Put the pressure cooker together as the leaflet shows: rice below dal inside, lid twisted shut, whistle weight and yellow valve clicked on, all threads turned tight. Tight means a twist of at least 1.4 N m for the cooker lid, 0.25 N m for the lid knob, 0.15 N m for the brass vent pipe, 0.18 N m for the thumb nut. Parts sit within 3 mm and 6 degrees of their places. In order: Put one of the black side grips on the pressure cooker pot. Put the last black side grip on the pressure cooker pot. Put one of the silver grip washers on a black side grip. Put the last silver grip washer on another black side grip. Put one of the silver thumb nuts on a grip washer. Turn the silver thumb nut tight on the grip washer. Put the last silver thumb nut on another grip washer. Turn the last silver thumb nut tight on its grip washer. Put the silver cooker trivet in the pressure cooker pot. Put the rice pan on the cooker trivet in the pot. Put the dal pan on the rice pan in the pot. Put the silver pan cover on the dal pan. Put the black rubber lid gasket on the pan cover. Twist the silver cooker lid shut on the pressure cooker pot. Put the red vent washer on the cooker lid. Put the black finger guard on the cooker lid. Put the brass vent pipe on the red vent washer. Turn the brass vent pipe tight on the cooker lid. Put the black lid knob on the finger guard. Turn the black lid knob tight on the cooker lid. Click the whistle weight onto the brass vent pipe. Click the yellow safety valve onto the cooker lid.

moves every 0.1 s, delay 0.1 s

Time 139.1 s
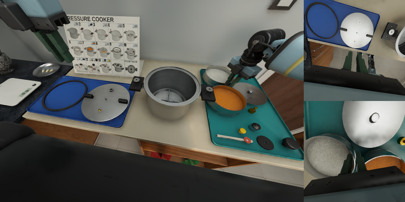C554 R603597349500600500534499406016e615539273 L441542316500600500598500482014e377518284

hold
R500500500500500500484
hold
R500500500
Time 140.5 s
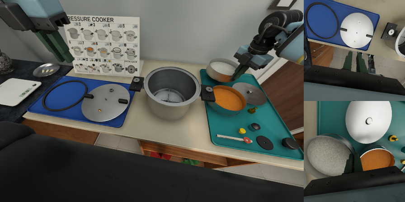C554 R603582349500600499534499406003e614532273 L441542316500600500598500482014e377518284

R496447499501499500500
R495447498
R494447498501499500500
R490450496501498500500
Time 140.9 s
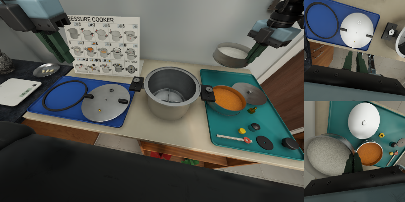C554 R602560348500600499535499406003e610522273 L441542316500600500598500482014e377518284

R485452493501497500500
R479460490501495500500e492478495
R472470486501493500500e497479493
R465486482501492500500e505485490 L500499499
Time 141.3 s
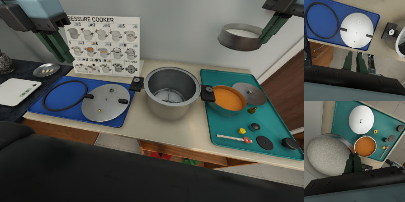C554 R596540345500600499540499408003e604512273 L441542316500600500598500482014e377518284

R459498479501491501500
R457509478501490501500
R457516478501490502500
R457520479500490502500
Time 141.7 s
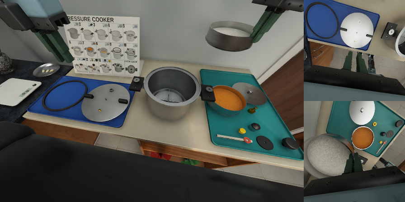C554 R579538337501600500552499415003e607509270 L441542316500600500598500482014e377518284

R457520479500490501500
R457519479501490501500
R457519478501491501500
R458519478500491501500
